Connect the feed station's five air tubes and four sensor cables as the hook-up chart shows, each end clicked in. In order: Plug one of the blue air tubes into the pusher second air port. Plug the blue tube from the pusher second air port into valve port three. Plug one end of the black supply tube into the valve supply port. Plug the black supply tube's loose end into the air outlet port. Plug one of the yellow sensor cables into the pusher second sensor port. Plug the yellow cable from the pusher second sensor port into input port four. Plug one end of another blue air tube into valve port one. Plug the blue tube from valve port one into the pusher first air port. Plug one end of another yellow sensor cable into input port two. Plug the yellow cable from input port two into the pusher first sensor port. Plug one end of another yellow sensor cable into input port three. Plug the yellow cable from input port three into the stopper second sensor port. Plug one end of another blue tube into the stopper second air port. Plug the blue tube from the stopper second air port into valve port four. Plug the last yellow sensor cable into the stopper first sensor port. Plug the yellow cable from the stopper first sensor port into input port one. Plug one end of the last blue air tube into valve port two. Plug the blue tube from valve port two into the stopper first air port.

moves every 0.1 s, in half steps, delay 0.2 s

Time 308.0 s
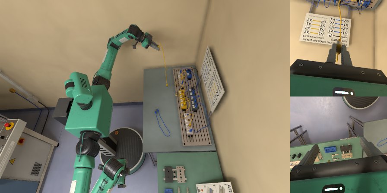C556 R443736270500600500500500600110e390718204 L502683473575566495506500600013e406702525

hold
hold
hold
hold
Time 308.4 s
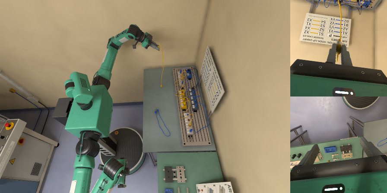C556 R443736270500600500500500600110e390718204 L502683473575566495506500600013e406702525

hold
hold
hold
hold
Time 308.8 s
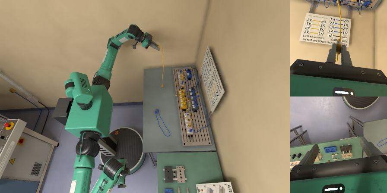C556 R443736270500600500500500600110e390718204 L502683473575566495506500600013e406702525

hold
hold
hold
hold
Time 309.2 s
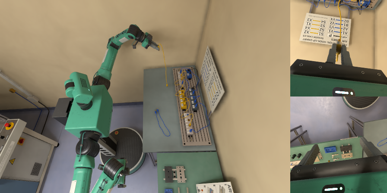C556 R443736270500600500500500600110e390718204 L502683473575566495506500600013e406702525

hold
hold
hold
hold
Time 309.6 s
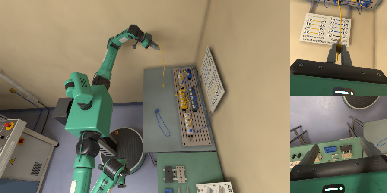C556 R443736270500600500500500600110e390718204 L502683473575566495506500600013e406702525

hold
hold
hold
hold
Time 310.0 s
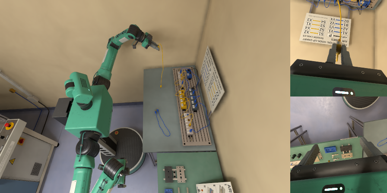C556 R443736270500600500500500600110e390718204 L502683473575566495506500600013e406702525

hold
hold
hold
hold
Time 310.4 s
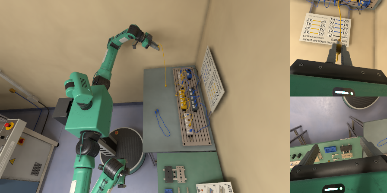C556 R443736270500600500500500600110e390718204 L502683473575566495506500600013e406702525

hold
hold
hold
hold
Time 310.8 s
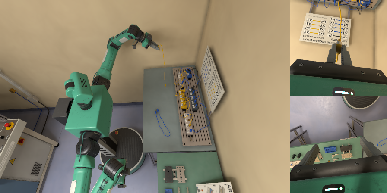C556 R443736270500600500500500600110e390718204 L502683473575566495506500600013e406702525

hold
hold
hold
hold
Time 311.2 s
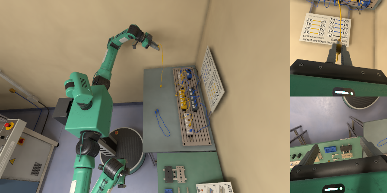C556 R443736270500600500500500600110e390718204 L502683473575566495506500600013e406702525

hold
hold
hold
hold
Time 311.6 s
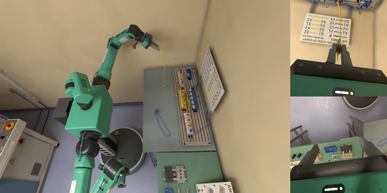C556 R443736270500600500500500600110e390718204 L502683473575566495506500600013e406702525

hold
hold
hold
hold
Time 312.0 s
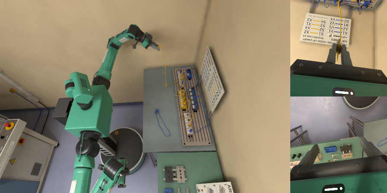C556 R443736270500600500500500600110e390718204 L502683473575566495506500600013e406702525

hold
hold
hold
hold
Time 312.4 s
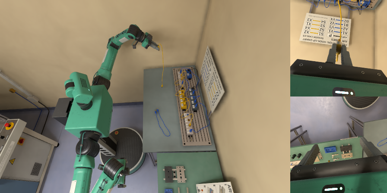C556 R443736270500600500500500600110e390718204 L502683473575566495506500600013e406702525

hold
hold
hold
hold
